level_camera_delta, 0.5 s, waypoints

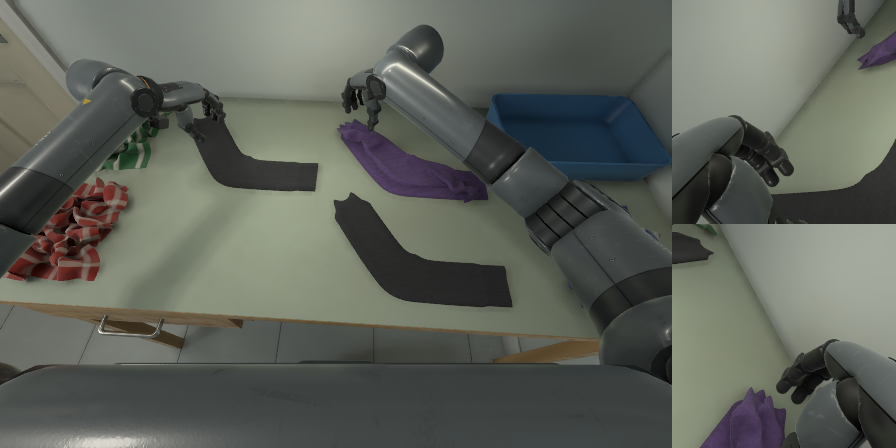R 59 493 575, -1 100 1, -56 -1 83, 59, tips 17 9 123, 27 85 125, 6 85 124, -16 85 121. L -287 487 532, 9 99 12, -50 15 -85, 43, tips 17 -17 123, 26 -76 125, 6 -77 124, -15 -77 121. Base. Head 0 60. Camera 1369, 0 87 50, 100 0 0

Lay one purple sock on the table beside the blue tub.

R484542520500509498501t500501500i500500500m500500500r500500500 L481501529495500503501t500500500i500500500m500499500r500501500 B500500500 E500500
